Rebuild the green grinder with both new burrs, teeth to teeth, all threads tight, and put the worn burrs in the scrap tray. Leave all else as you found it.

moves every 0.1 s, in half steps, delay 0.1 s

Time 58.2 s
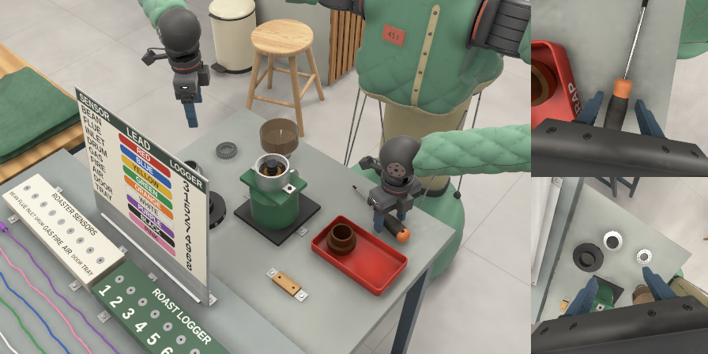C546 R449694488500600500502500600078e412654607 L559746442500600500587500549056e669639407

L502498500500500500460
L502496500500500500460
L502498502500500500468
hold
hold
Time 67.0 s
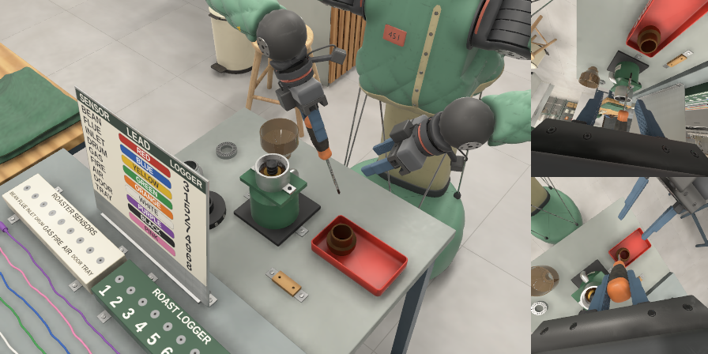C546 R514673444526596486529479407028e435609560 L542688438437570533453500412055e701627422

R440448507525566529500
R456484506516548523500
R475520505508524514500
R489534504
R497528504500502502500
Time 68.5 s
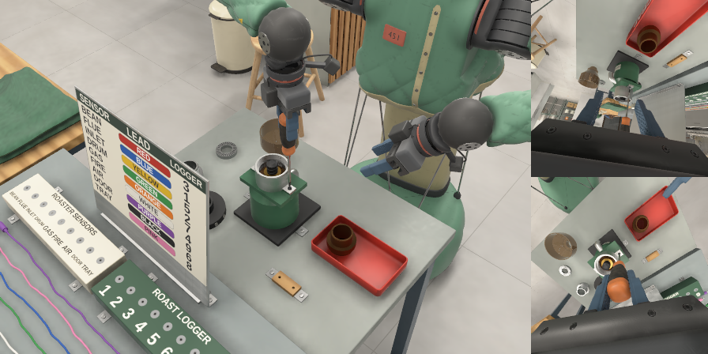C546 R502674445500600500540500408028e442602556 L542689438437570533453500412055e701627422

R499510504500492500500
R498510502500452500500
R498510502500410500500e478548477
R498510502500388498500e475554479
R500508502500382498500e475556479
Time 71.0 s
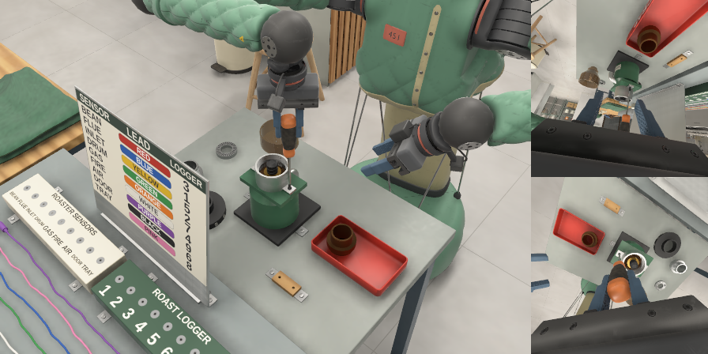C546 R502675445499600500400499502028e428642545 L542689438437570533453500412055e701627422

R502494502500500498500
R502486502500508498500
R501484504500548498500
R501490504498590500500e506480501
R501496504500612500500e507472503
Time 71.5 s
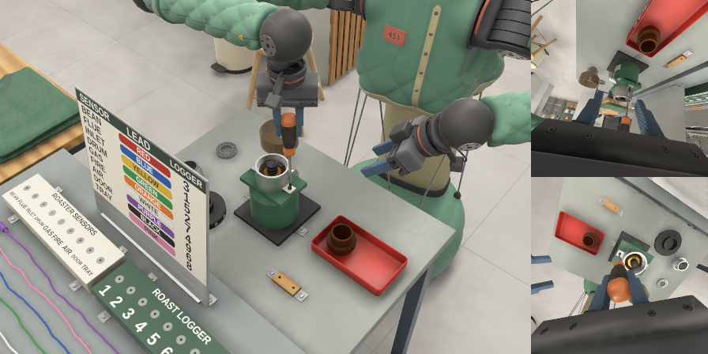C546 R502674445500600500401500514028e428641545 L542689438437570533453500412055e701627422

R501496504500618500500
R500496502500618500500e508474501
R500496500500620500500
R500496502500616500500e510470502
R500496502500618500500
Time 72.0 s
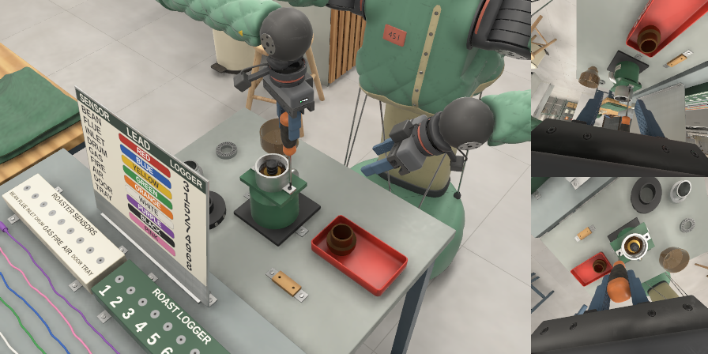C546 R502674445500600500462500592028e429633548 L542688438437570533453500412055e701627422

R499496504500618500500e512468502
R500498502500618500500
R500496502500618500500e516466501
R500498502500618500500
R499496504500618500500e516466501
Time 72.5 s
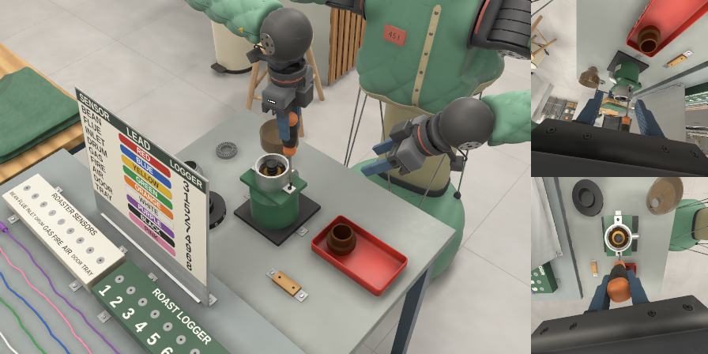C546 R502674445500600500561500579028e432623550 L542689438437570533453500412055e701627422

R499496504500616500500
R499494504500618500500e520462502
R497496504500616500500
R498496502500618500500e522462500
R497498504500616500500
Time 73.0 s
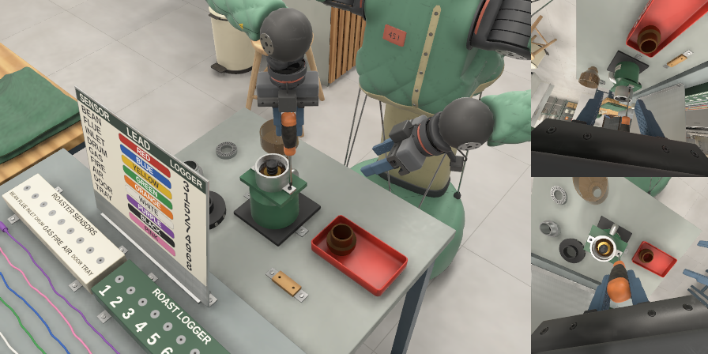C546 R502674445500600500599500484028e437612553 L542689438437570533453500412055e701627422

R499496504500620500500e528456501
R499496504500620500500
R499496504500620502500e533454498
R499496504500622502500e537452499
R499496504500612500500
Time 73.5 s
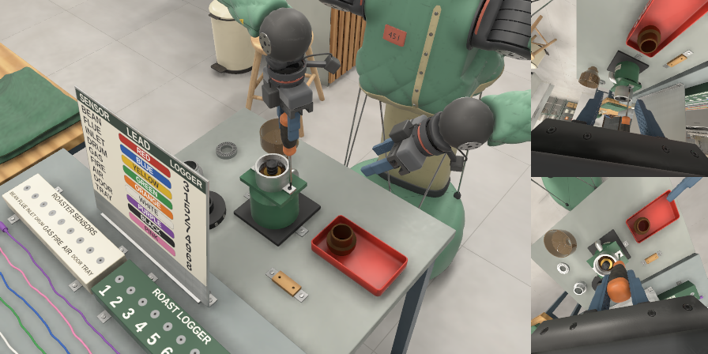C546 R502674445500600500534500406028e443600556 L542688438437570533453500412055e701627422

R499502504498570500500
R497508504498516500500e505500487
R497508504500450500500e485528481
R500504502500402500500e470552476
R502504502500382498500
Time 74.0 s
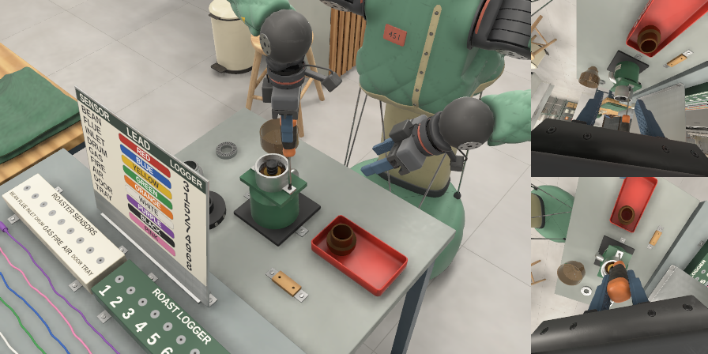C546 R502675445499600500497500400028e447595557 L542688438437570533453500412055e701627422

R502502502500376498500e464566475
R502502502500376498500
R502502502500380498500e472560478
R502502502500382498500e475556479
R502502502500382498500
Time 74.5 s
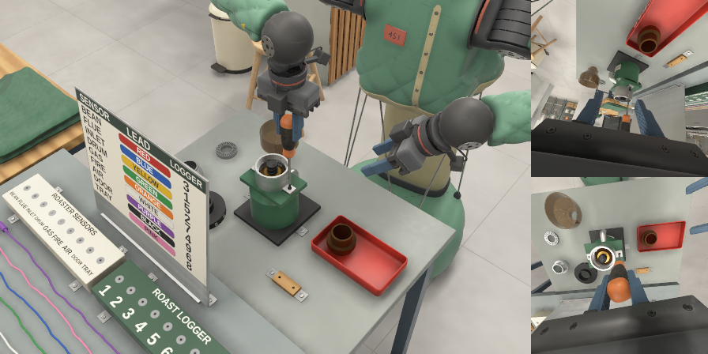C546 R502675445499600500586501449028e438609554 L542689438437570533453500412055e701627422

R502502502500380498500e477556479
R502502502501380496500
R501502504501382496500e483552481
R501502504498382498500
R501502504498384498500e485548483
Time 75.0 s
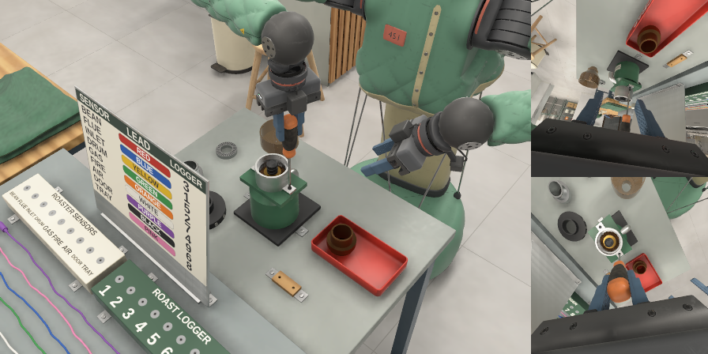C546 R502675445499600500586501551028e434620551 L542689438437570533453500412055e701627422

R501502504500382498500
R501502504500384498500e489544482
R501502504500384498500
R501502504500382498500e491544482
R501502504500380498500
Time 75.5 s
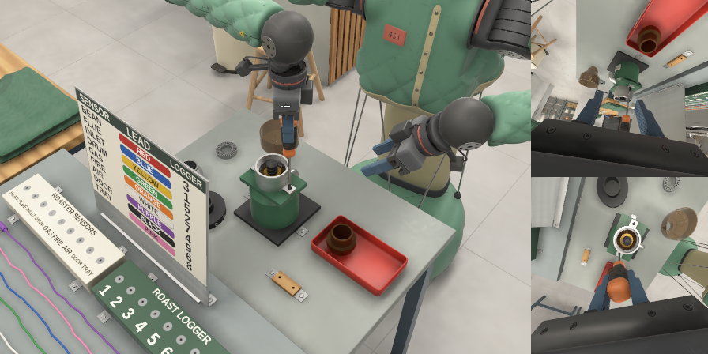C546 R502675445499600500499500600028e430629549 L542689438437570533453500412055e701627422

R501502504500382498500e493544482
R501502504500384498500e495542483
R499502504500384498500e495540485
R499502504500380498500
R499502504500396498500e497538483
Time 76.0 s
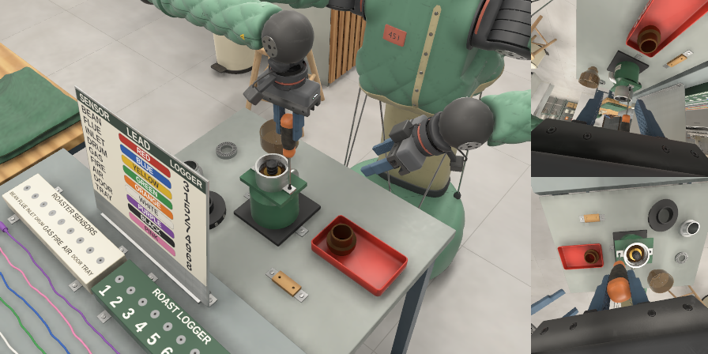C546 R502675445499600500412499548028e428638546 L542689438437570533453500412055e701627422

R500502502500438498500
R502504502500480498500
hold
hold
R501494504
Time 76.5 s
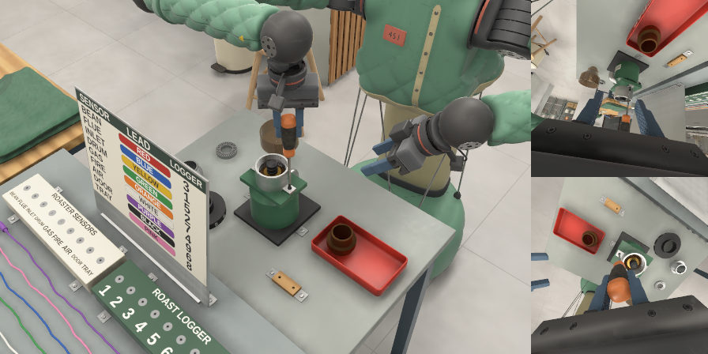C546 R502675445499600500400499501028e428642545 L542688438437570533453500412055e701627422

R501486504500508498500
R502486502500546498500e505488497
R502490502500590500500e506478501
R501494504500612500500e508474501
R501494504498616500500
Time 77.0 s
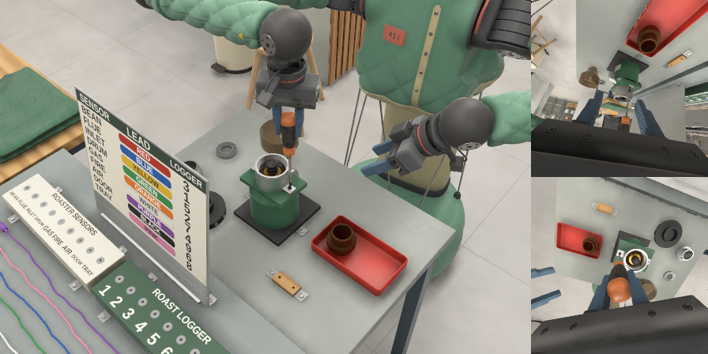C546 R502674445500600500406500533028e428638546 L542689438437570533453500412055e701627422

R500496502500616500500e508474501
R500498502500618500500
R500498502500616500500e509470504
R500496502500618500500
R500494502500616500500e514468499
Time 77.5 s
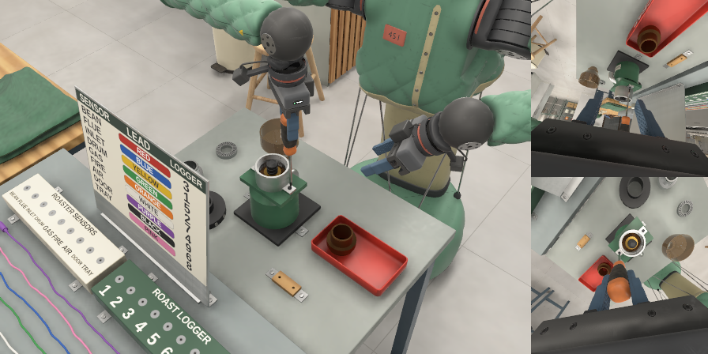C546 R502674445500600500482500598028e430630548 L542689438437570533453500412055e701627422

R500496502500616500500
R500496502500616500500e514468501
R500498502500616500500
R500496502500616500500e518464501
R497496504500618500500
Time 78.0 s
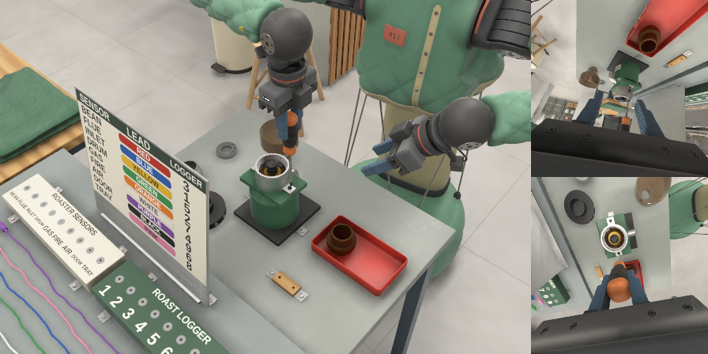C546 R502674445500600500577500564028e433621551 L542689438437570533453500412055e701627422

R497496504500620500500e520462504
R497496504500618500500
R499496504500616500500e522462500
R497496504500616500500
R499496504500620500500e528456501
